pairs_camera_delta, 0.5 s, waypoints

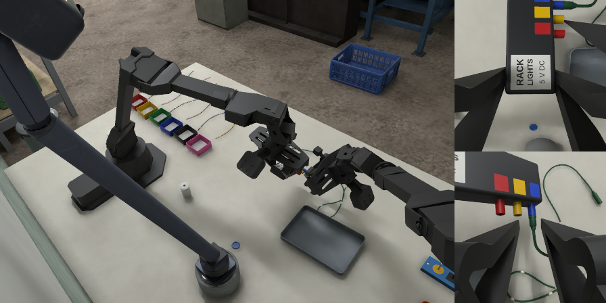R 216 58 928, -31 20 93, 72 -59 36, 22. L 132 48 900, 15 61 78, 68 51 -53, 43. Camera 789, -11 -72 -69

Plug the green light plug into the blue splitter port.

R: position x=+28 y=-22 z=-49 rotation rx=-0.7 ry=+0.1 rz=+2.5 | L: position x=+4 y=+1 z=-1 rotation rx=+0.2 ry=+1.0 rz=+0.1 grip=-10
